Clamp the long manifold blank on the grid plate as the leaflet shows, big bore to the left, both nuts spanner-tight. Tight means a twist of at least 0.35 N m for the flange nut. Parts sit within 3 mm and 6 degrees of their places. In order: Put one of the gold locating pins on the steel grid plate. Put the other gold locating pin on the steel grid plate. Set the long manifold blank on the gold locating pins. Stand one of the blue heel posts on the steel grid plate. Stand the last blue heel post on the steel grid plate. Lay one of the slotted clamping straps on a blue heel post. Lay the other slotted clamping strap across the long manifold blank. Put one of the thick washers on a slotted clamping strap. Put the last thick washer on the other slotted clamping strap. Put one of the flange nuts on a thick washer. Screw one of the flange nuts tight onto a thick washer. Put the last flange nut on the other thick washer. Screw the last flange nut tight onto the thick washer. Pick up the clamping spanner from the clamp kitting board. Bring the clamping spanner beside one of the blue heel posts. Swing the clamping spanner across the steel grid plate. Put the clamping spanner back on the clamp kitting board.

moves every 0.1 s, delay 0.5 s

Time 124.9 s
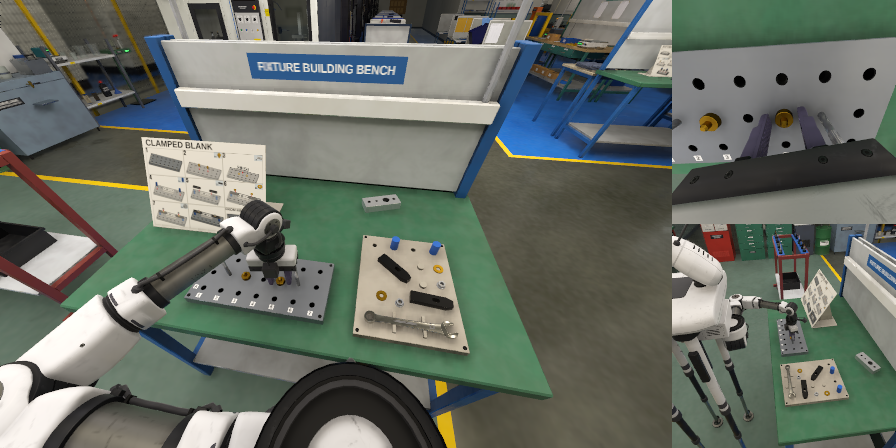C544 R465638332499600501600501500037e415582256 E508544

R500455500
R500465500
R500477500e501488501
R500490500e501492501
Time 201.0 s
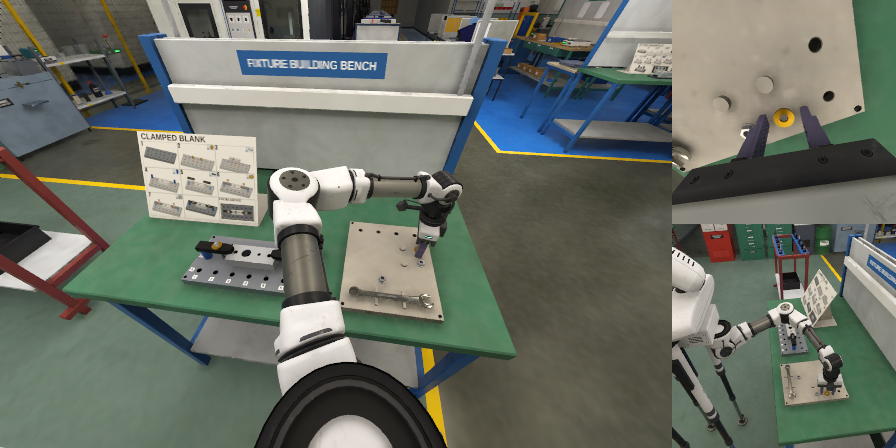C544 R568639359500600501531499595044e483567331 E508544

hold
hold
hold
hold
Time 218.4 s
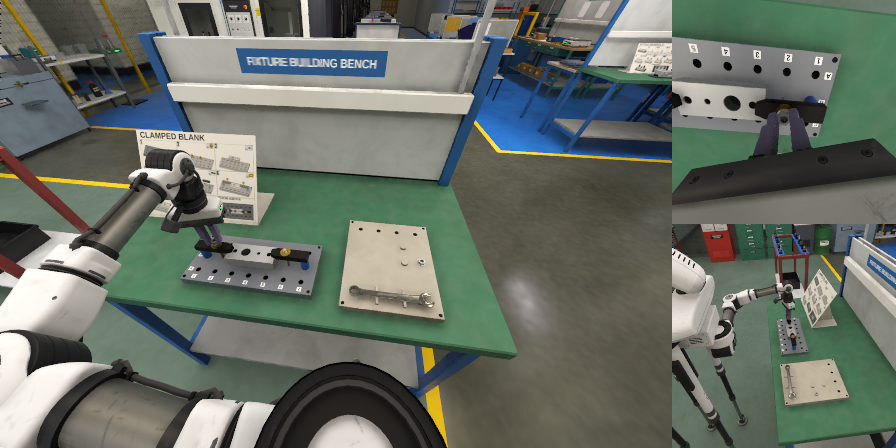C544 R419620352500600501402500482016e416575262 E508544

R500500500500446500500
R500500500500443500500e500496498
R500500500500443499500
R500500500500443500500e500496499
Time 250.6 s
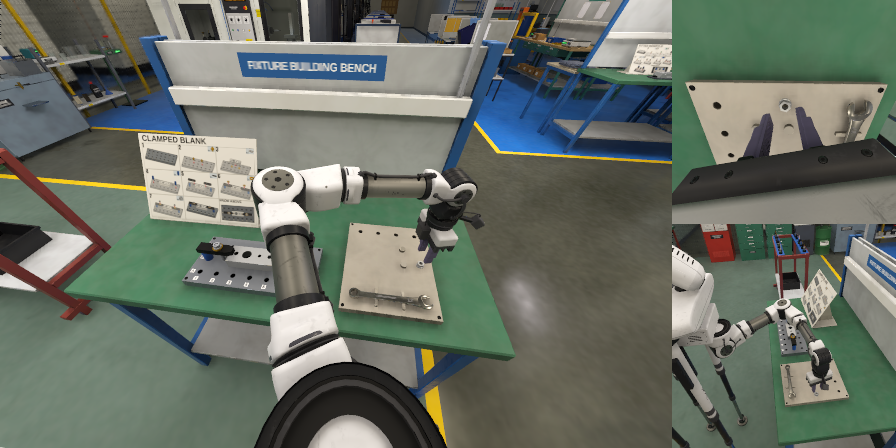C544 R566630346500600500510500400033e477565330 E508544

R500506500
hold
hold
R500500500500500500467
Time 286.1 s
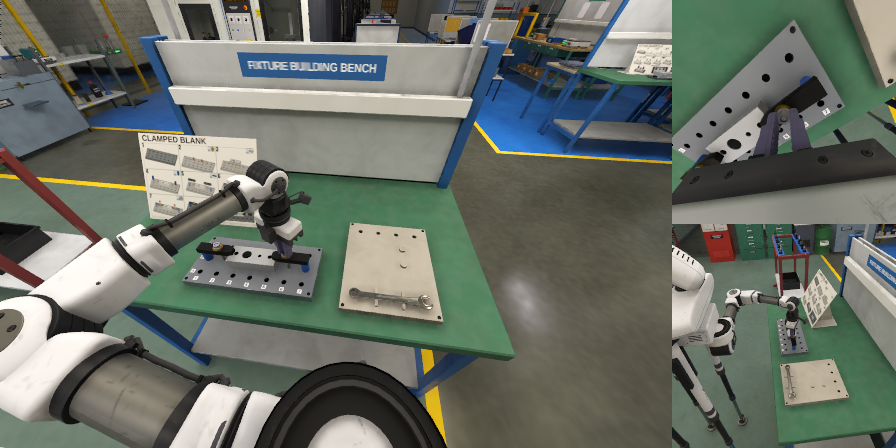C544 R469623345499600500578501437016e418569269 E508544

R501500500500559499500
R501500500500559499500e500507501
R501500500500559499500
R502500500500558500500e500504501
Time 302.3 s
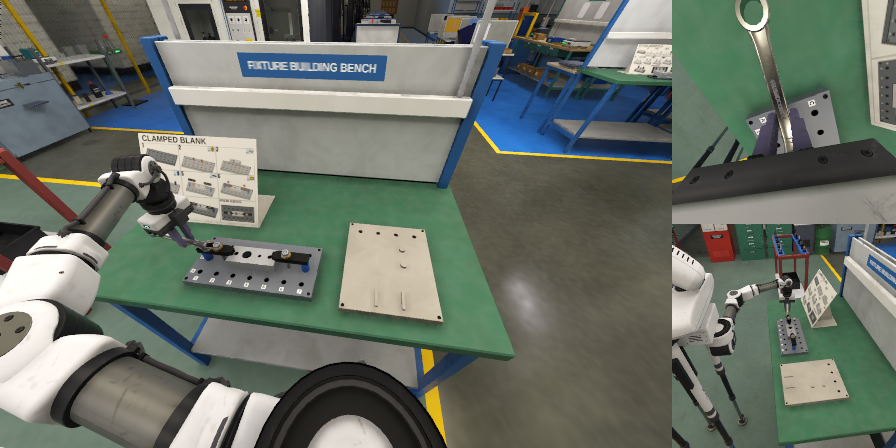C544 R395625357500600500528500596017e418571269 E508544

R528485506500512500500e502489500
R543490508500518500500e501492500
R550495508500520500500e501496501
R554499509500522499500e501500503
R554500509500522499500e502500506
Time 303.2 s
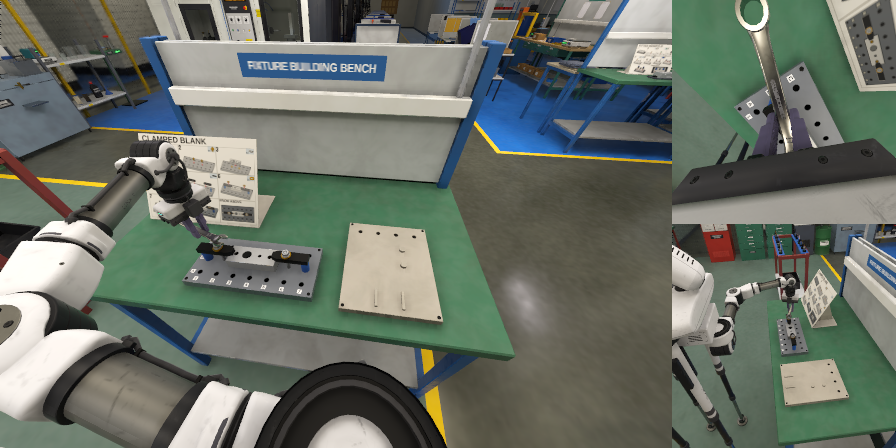C544 R410618360499600501549500587017e418567269 E508544

R549501508500520500500e507501519
R540504507500517499500e506503517
R525508504500510499500
R511511502
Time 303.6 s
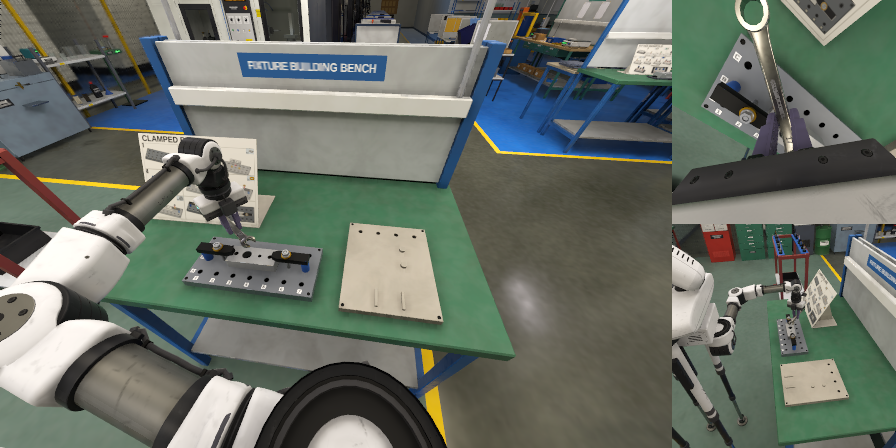C544 R433618363499600501573500568017e420567273 E508544

R503508500
R501503500500500500500
hold
hold
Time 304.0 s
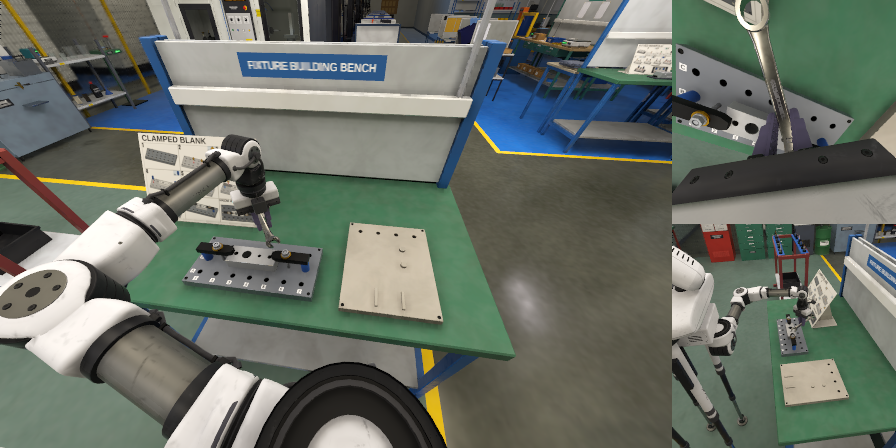C544 R453619366500600501589500545017e422567280 E508544

R500503499
R501506497
R503506496
R504504496
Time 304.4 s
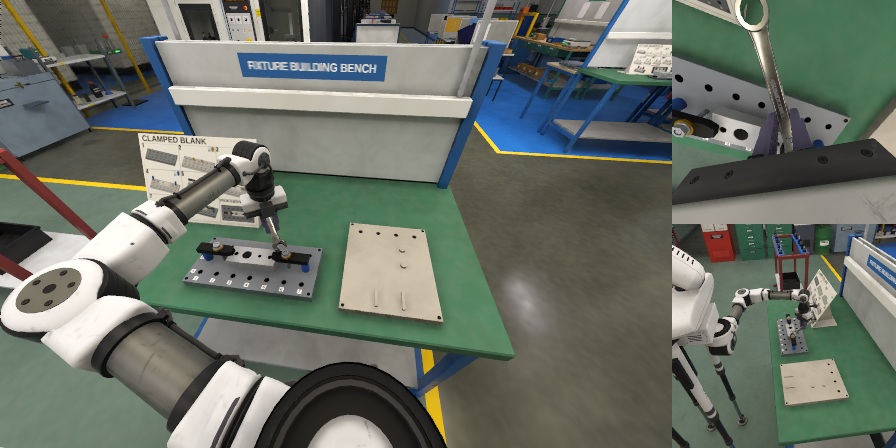C544 R456622366500600501591500542017e423569281 E508544

R504501496
R504500495
R504500495
R506500493
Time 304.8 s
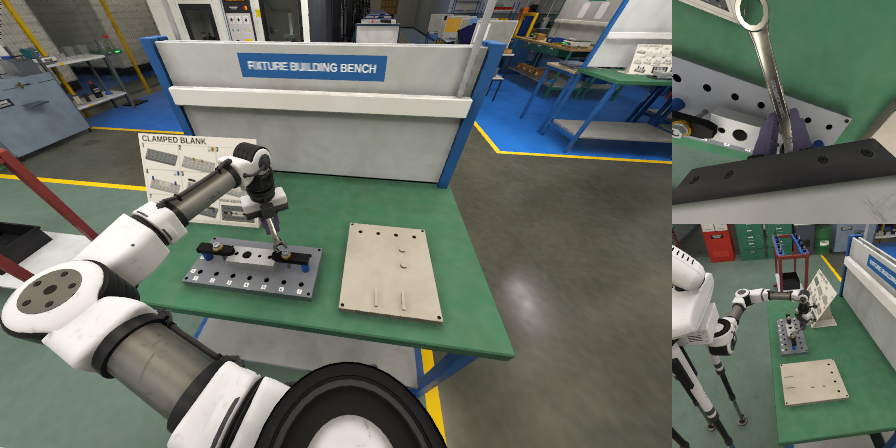C544 R456624366500600501591500542017e422570281 E508544

R507500491
R508500489
R508500489
R507500490497500499500
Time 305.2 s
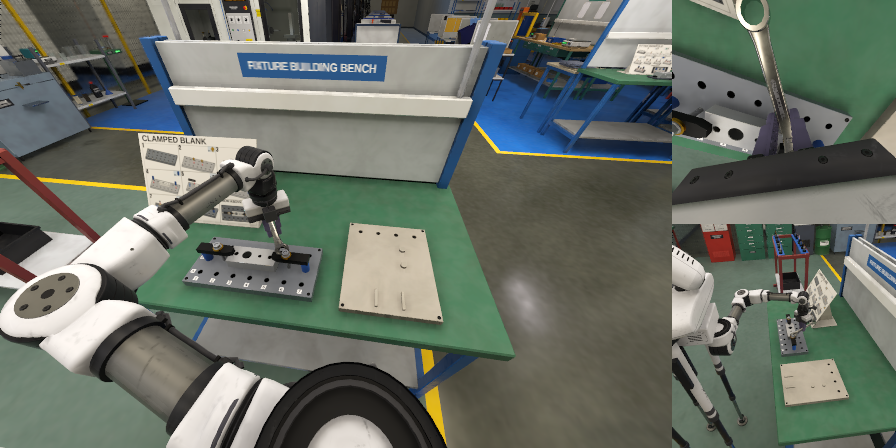C544 R457625364500600501591500542017e422570280 E508544

hold
hold
R504500494
R502500497
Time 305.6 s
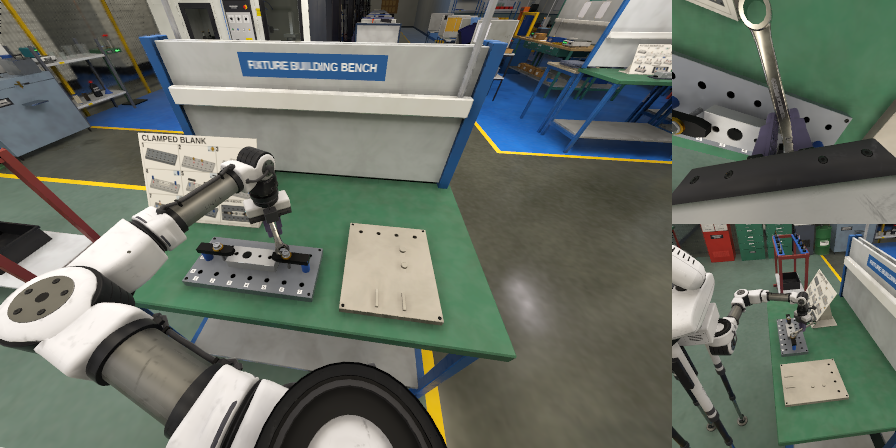C544 R458625364499600503591500542018e422570279 E508544

R499500500
R497499503
R495499505
R494499506
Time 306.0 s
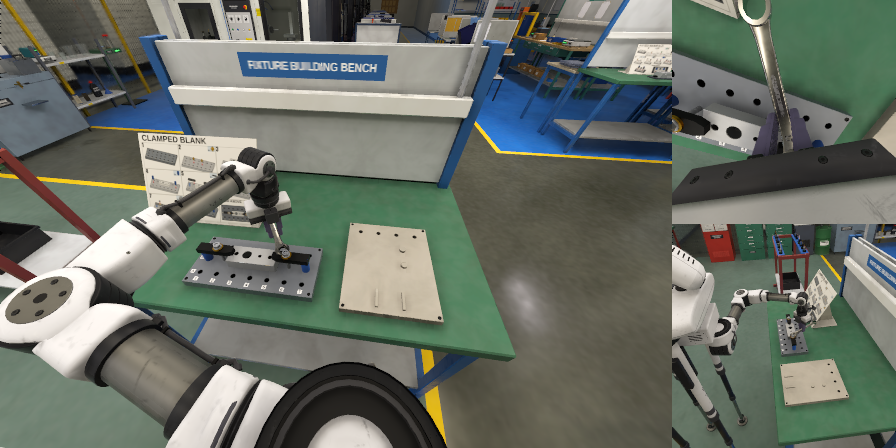C544 R458625363498600503591500542018e422570279 E508544

R496500504
hold
hold
hold
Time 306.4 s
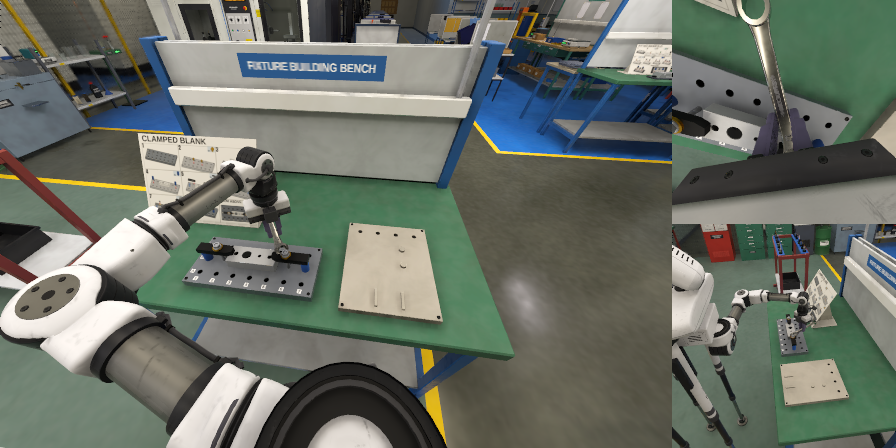C544 R457625364500600501591500542018e422571280 E508544

R499499498500497500500e500497499
R498499496500494500500e499495496
R498499494500493500500
R498499494500493500500
hold
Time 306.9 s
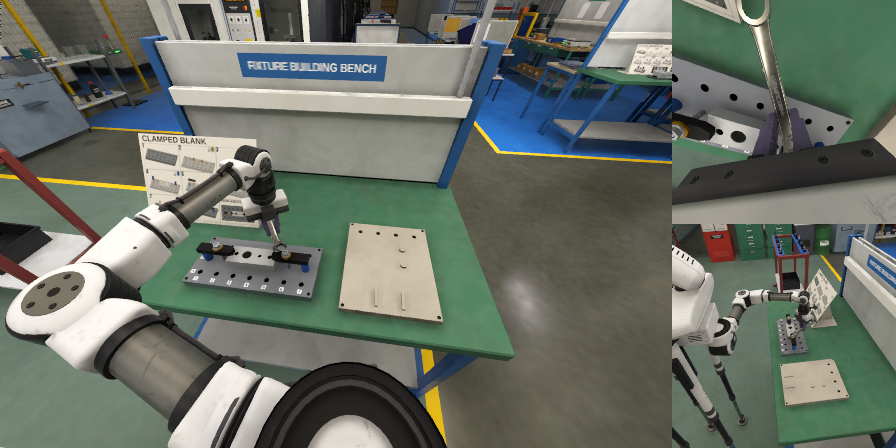C544 R456625366500600501591500542018e422571281 E508544

hold
hold
R502500499
R503500497
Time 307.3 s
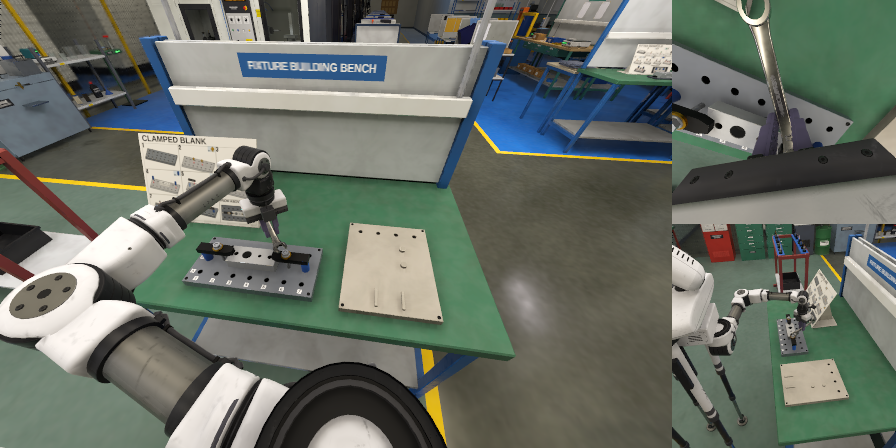C544 R455625364499600500587500549018e422570280 E508544

R504500496
R505499496
R505499496
R505499496
R505500495
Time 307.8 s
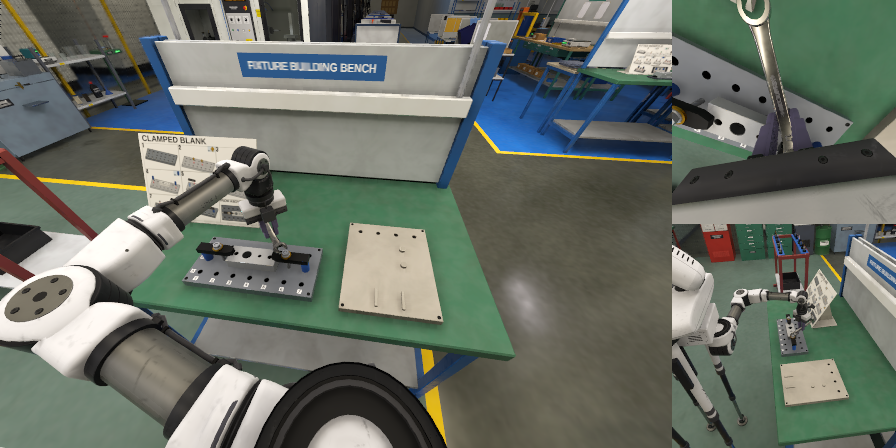C544 R455624363500600500586500551018e421570279 E508544

R505500495
R503500497
hold
hold
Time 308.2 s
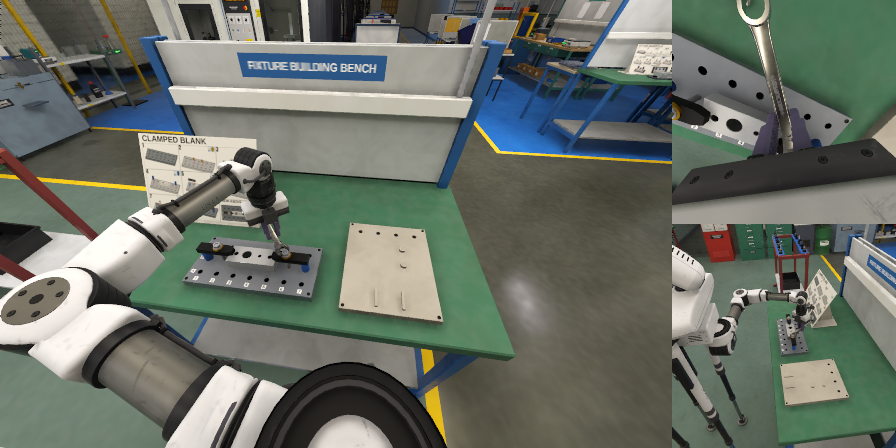C544 R457624362499600500586500551018e421570278 E508544

hold
R503499502500504500500
R506499503500510500500
R509500505500515500500
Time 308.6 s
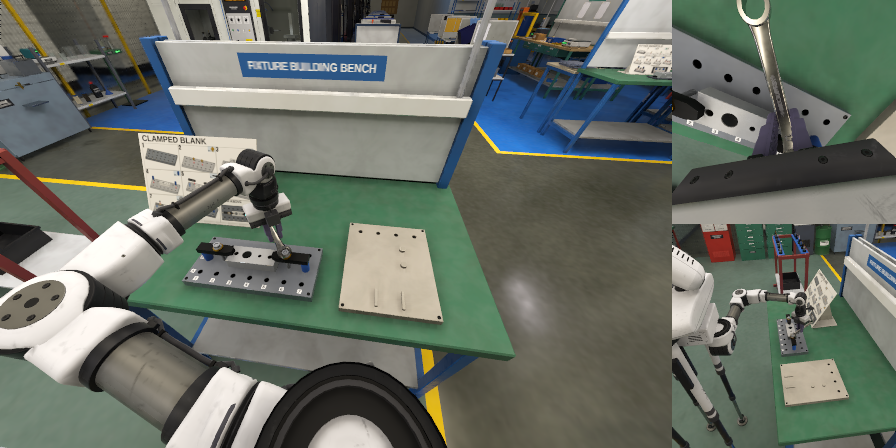C544 R459625360499600500586500551018e421570277 E508544

R511500505500517499500e503499507
R512500505500519499500
R513499504501520500500
R513500503500520500500
R514500502500520500500
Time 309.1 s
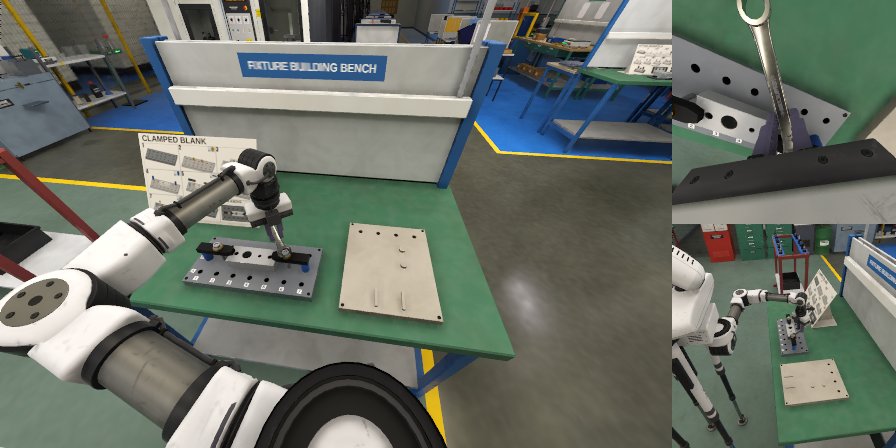C544 R460624361499600500589501545018e421570278 E508544

R513500501500519500500
R513500501500518500500
R512500500500516500500e502499504
R511500499500515499500e502497503
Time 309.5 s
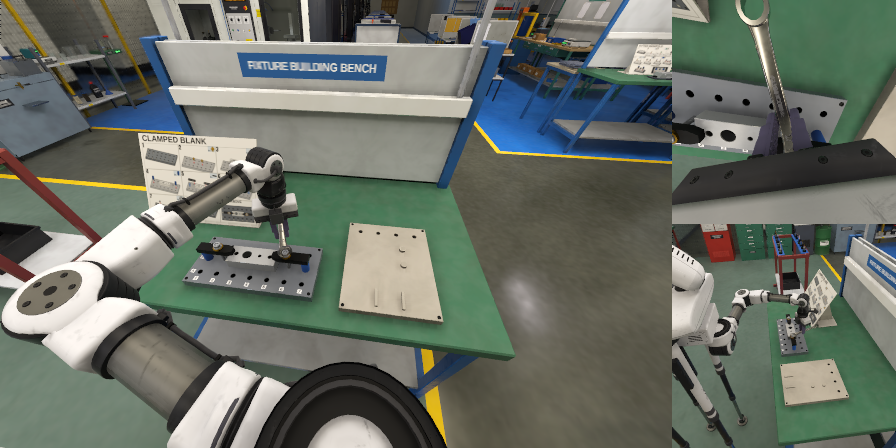C544 R464624362500600500598500521018e422570281 E508544

R509500499500513499500e501500502
R509500499500512500500
R508500499500510500500
R507500499500508500500
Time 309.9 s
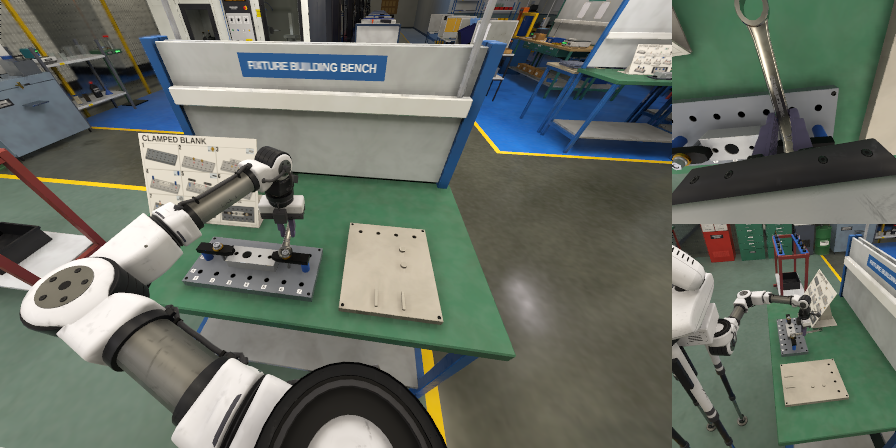C544 R468624363499600500600501496018e424571284 E508544

R505500499500505499500
R504500499500503499500
hold
hold
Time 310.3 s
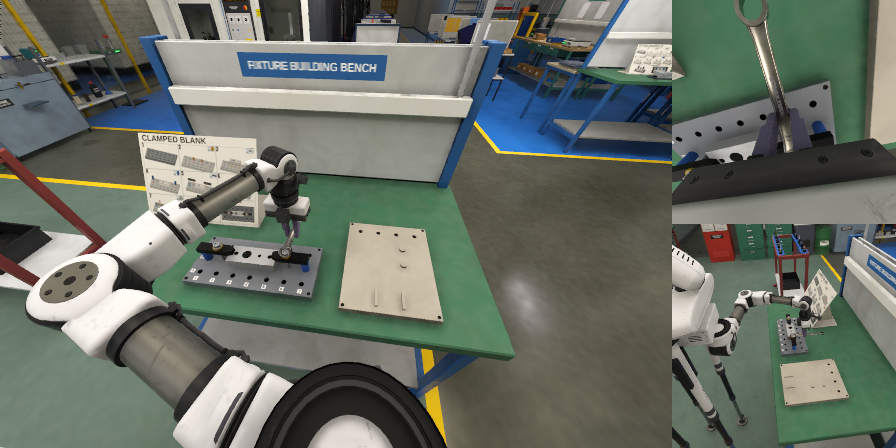C544 R472624363499600500598501478018e424571285 E508544

hold
hold
R504499499500503500500
R505499498500506500500
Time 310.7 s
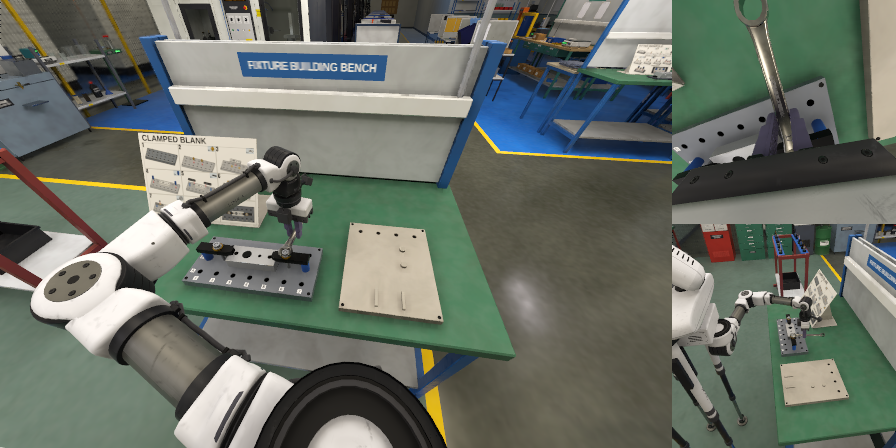C544 R473624362499600500596501472018e424571286 E508544

R506499498500508499500
R507499498500509499500
R507499498500508499500
R506499498500507500500
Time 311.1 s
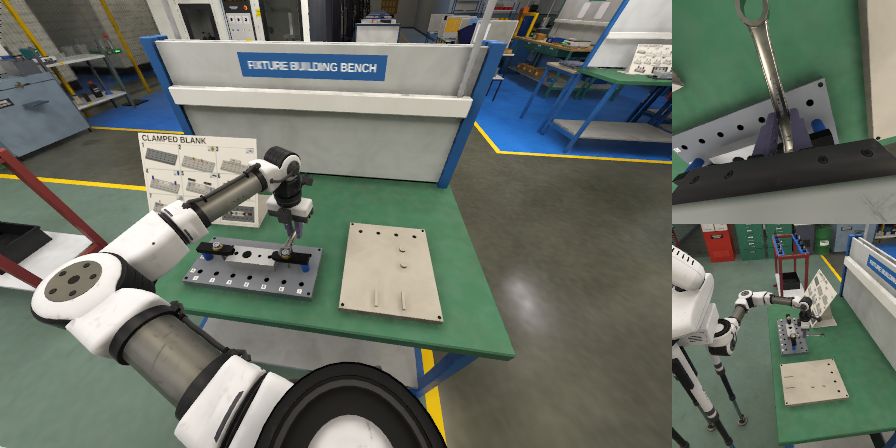C544 R473624362500600500596501471018e424571286 E508544

hold
hold
hold
R500500500499497499500
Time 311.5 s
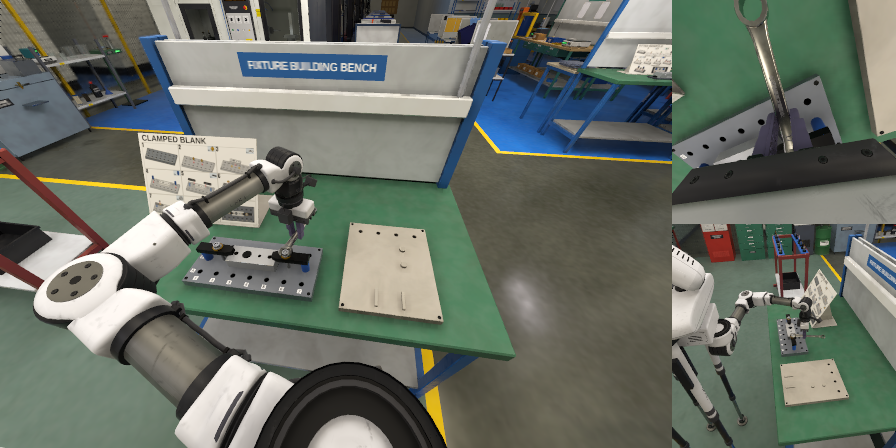C544 R475624362500600501593501462018e424572286 E508544

R498500501500494499500
R498499504
R500499506500497500500
R501500509e504496507
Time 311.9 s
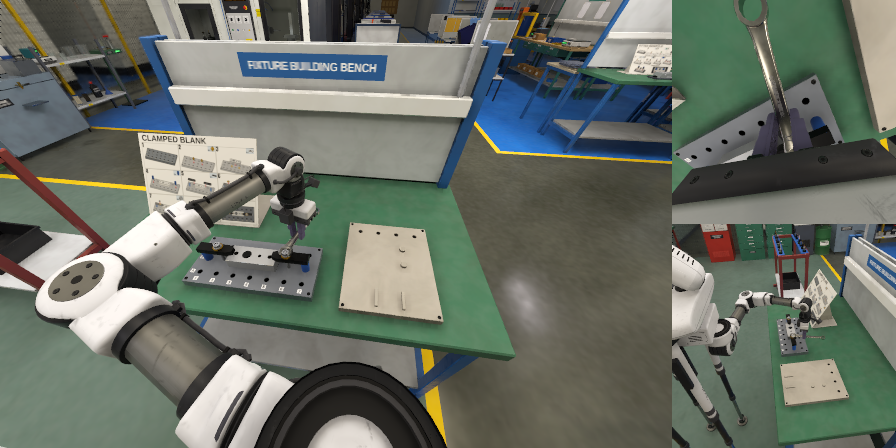C544 R475624362499600501591501459018e425572286 E508544

R502500510
R501499509
R501499507
R501500505
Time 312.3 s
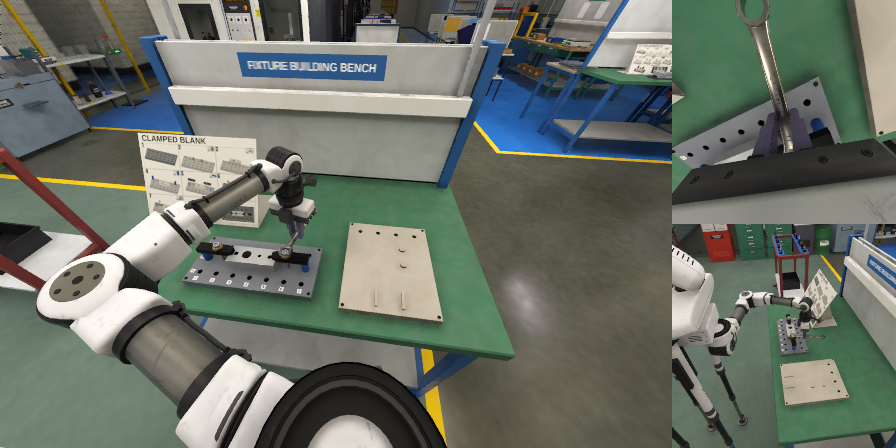C544 R474624363500600501593500463018e424572286 E508544

hold
hold
hold
hold
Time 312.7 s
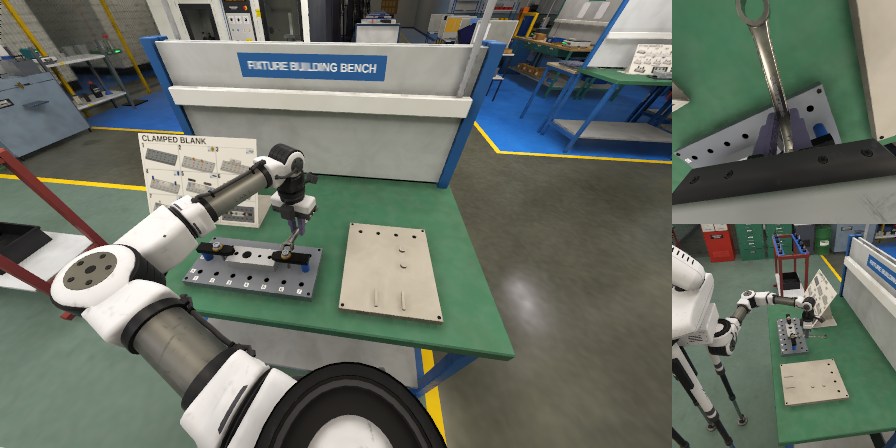C544 R475624366500600500593500464018e426572289 E508544

hold
R499499499
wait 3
R501493501
R504486501500499500500
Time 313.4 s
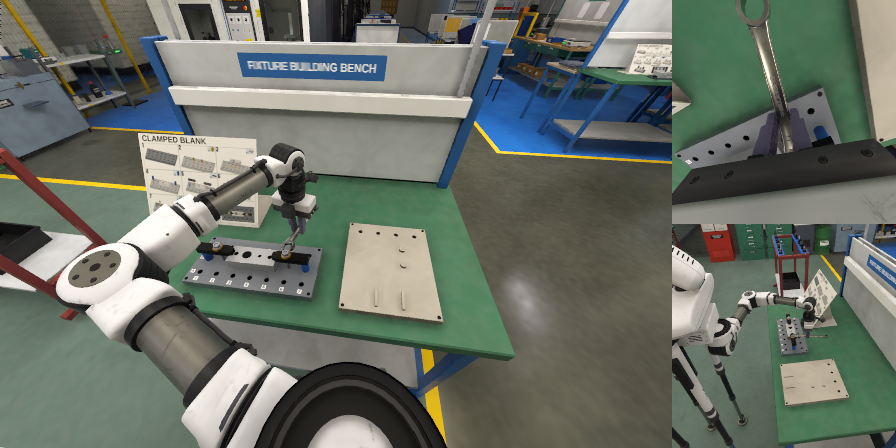C544 R475625367500600500593500464018e427572290 E508544

R515482494500491500500
R527483485500481500500e503486501
R538488475500473500500e503484500
R543495469500468500500e503487501
R546499467500466500500e504488503
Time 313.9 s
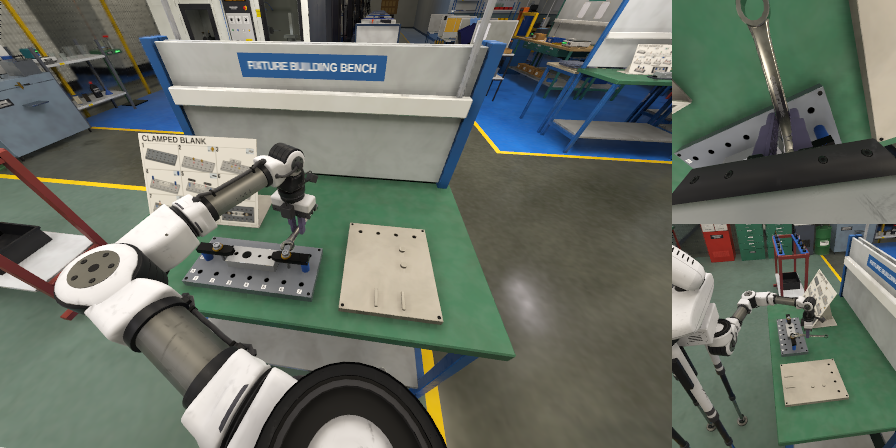C544 R475624367500600500593500464018e427571290 E508544

R546499467500466499500e507487506
R546499467500466499500e509486508
R546499466500466499500e511484510
R547499466500466499500e515483514
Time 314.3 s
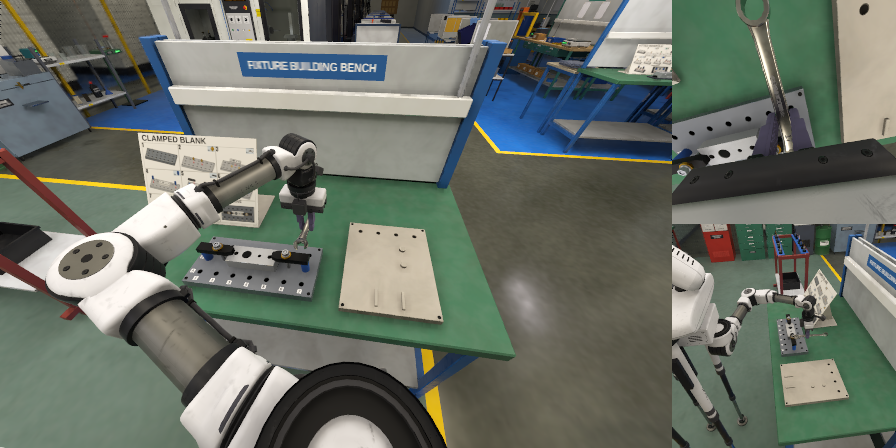C544 R485617362500600501599501487018e428566291 E508544

R546499467500466499500e518481516
R546500467500466499500e522480518
R546500466499466499500e523488522
R546501466500465499500e526497527
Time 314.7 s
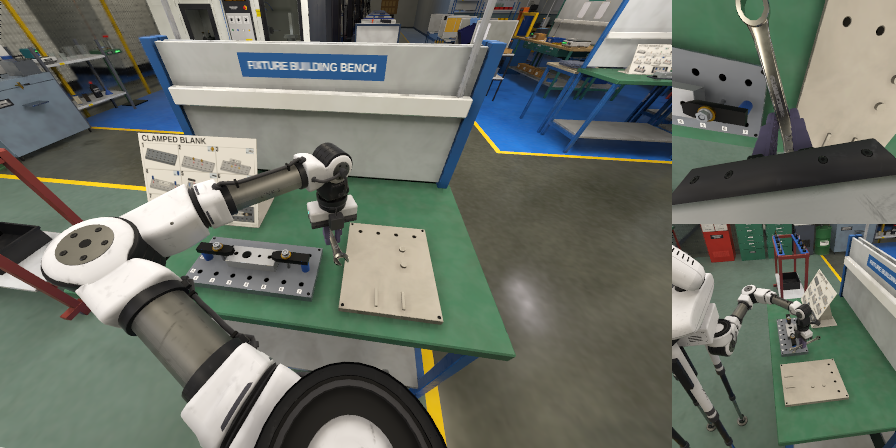C544 R503617348500600501594500534018e431560293 E508544

R545505468500466499500
R537517474500472499500
R527529481499481499500
R514538489499490499500e517505515
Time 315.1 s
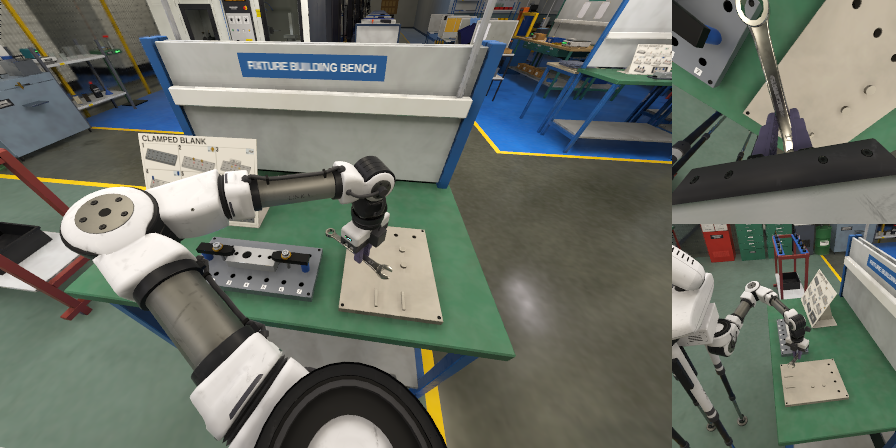C544 R522617334500600501567499574018e438553299 E508544

R506541495e516492508
R501533499e516480502
R499522500501500500500e516476499
R499513501e514480498
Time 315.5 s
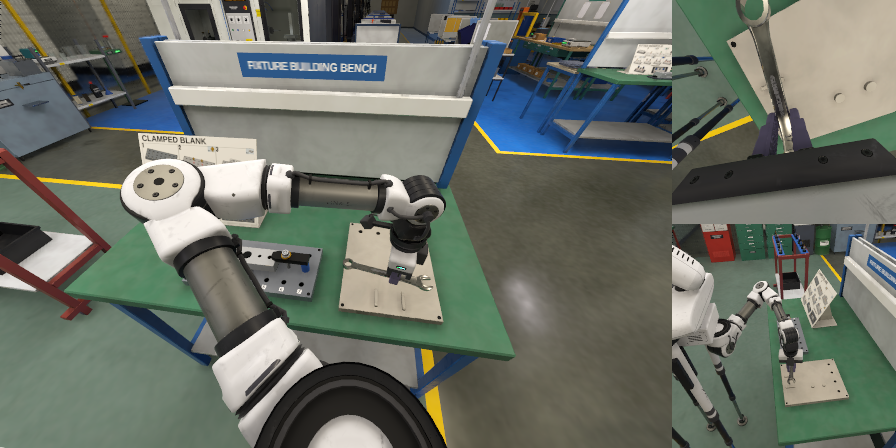C544 R539620321500600501528499596018e449550310 E508544

R500510501e512484498
R500505500e508491499
Re503496499
hold
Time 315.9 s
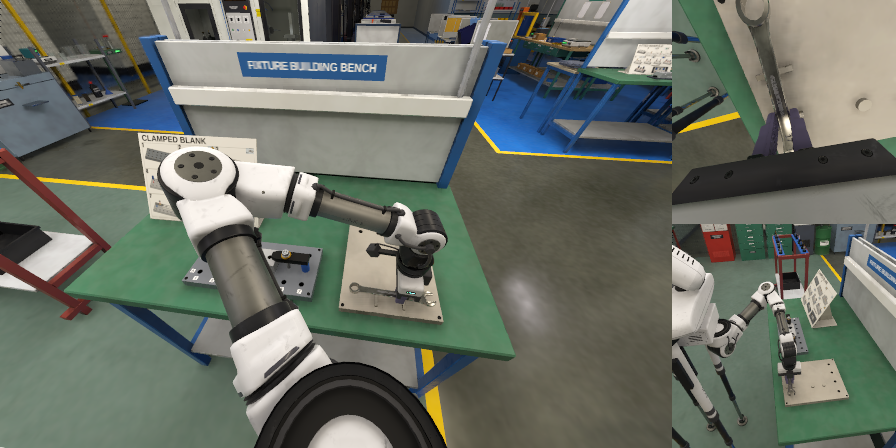C544 R543636318501600500519500598018e457548314 E508544

hold
R500500500500500500518
hold
hold
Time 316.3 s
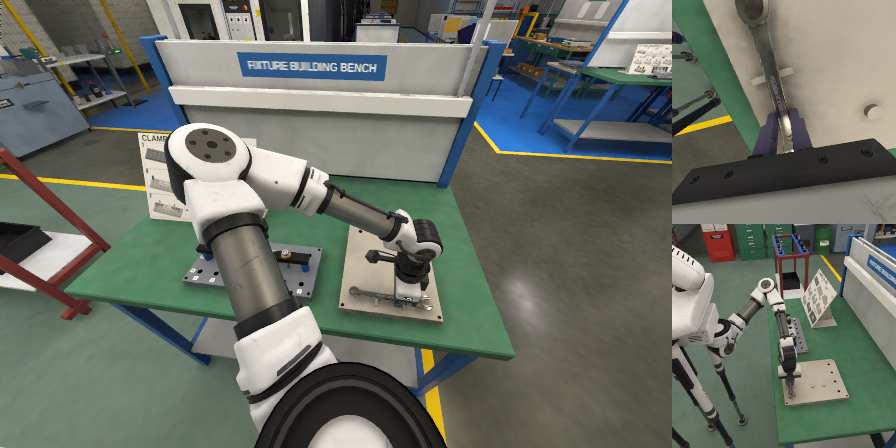C544 R543640318501600501519499598018e462541313 E508544

hold
hold
hold
R500496500e497503500
R500490500e492509500
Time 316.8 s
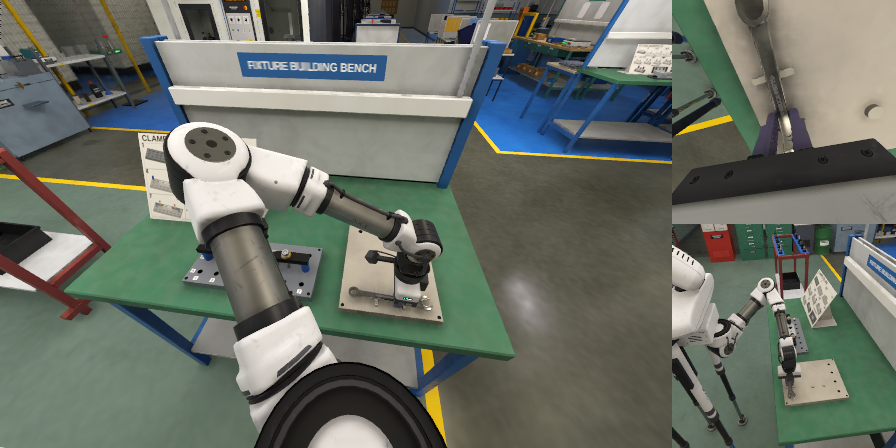C544 R543640318501600501519499598023e461541313 E508544

R500480500500500500540e486513498
R500470500500500500540e483517497
R500459501500500500540e483519497
R500450501500500500540e486506493
R500446501500500500540
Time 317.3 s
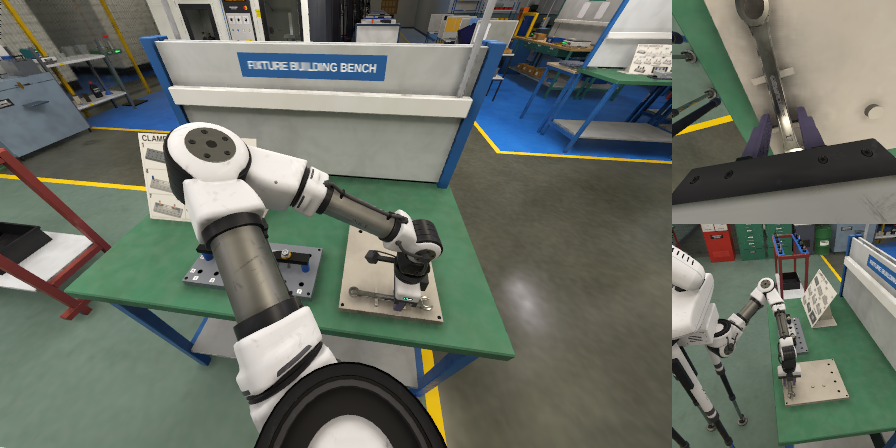C544 R543640318501600501519499598036e461541313 E508544

R500447500500500501534
R500456500e499498498
R500469500e499507503
R500483500
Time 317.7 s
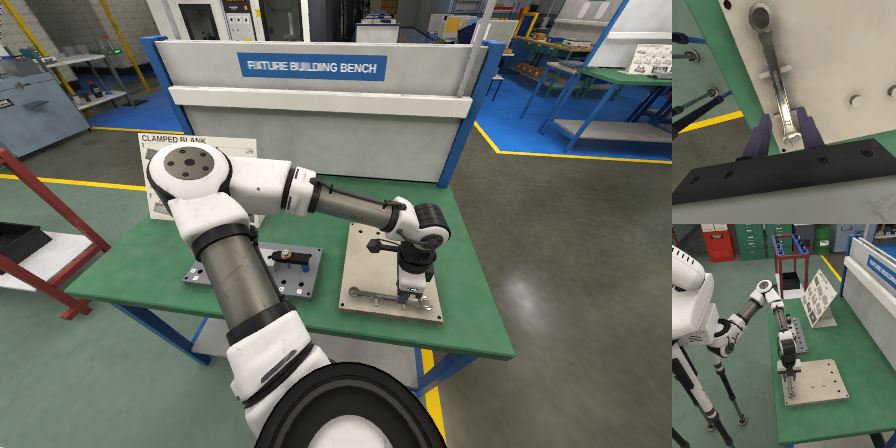C544 R543628318501600501519499598036e454547312 E508544

hold
R500498500
hold
hold
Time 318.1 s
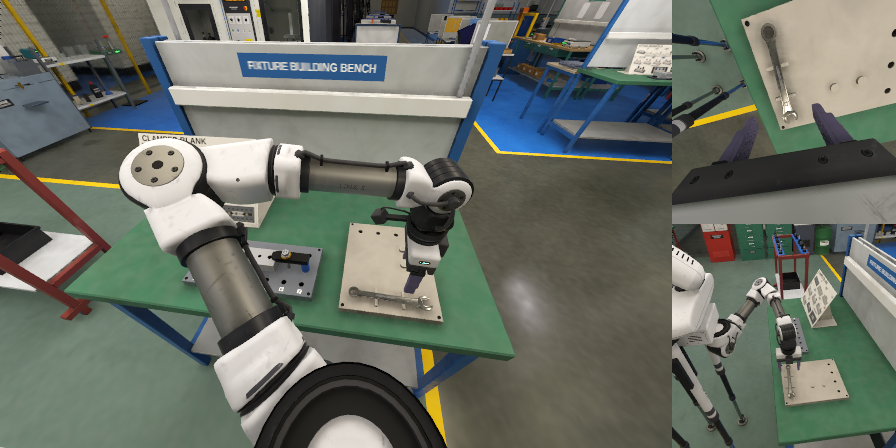C544 R543607318501600502519498598080e452544309 E508544

hold
hold
hold
hold
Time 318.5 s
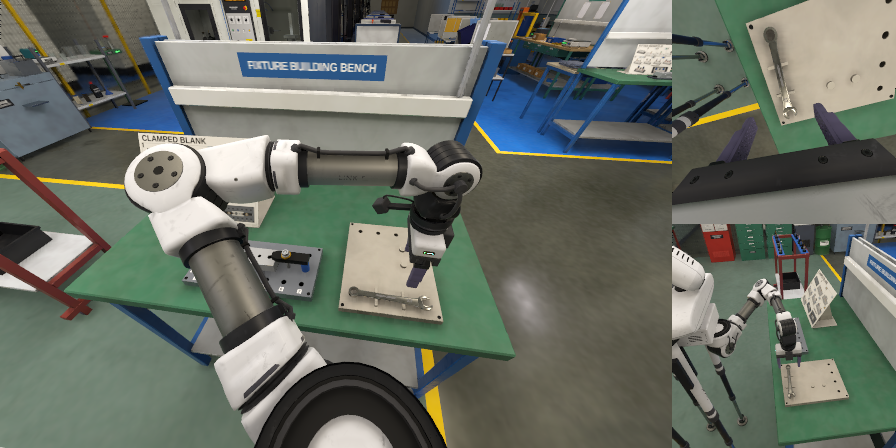C544 R543603318501600501519499598079e452546309 E508544

hold
hold
hold
hold
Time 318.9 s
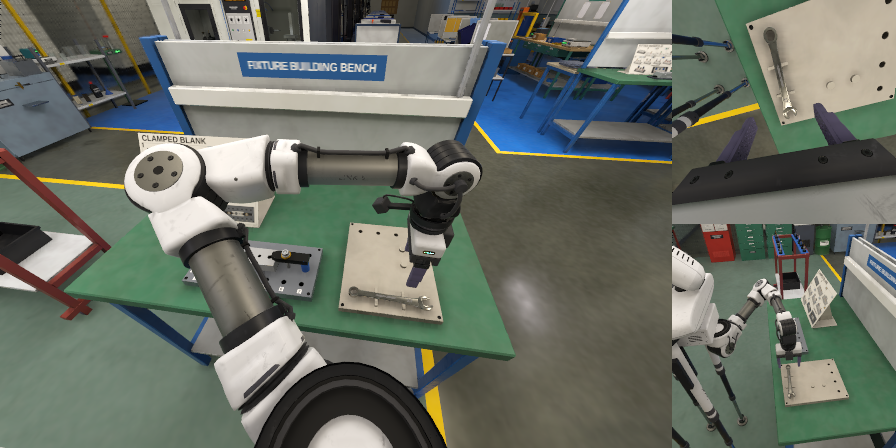C544 R543602318500600501519499598079e452545309 E508544

hold
hold
hold
hold
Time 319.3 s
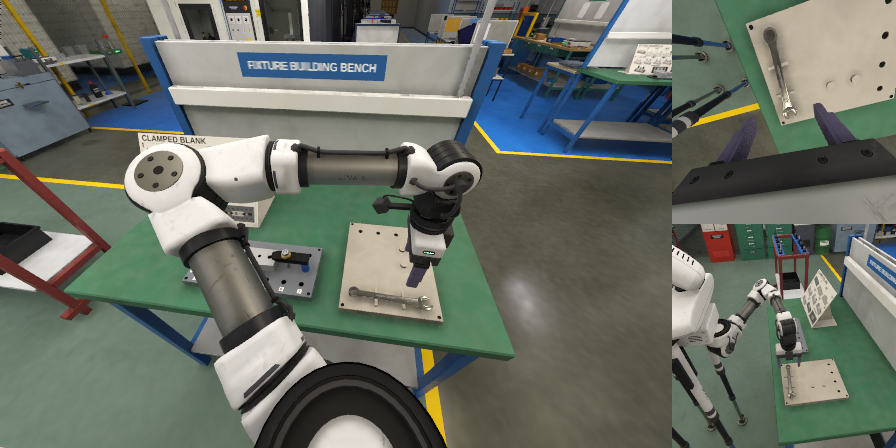C544 R543602318500600501519499598079e452545309 E508544

done
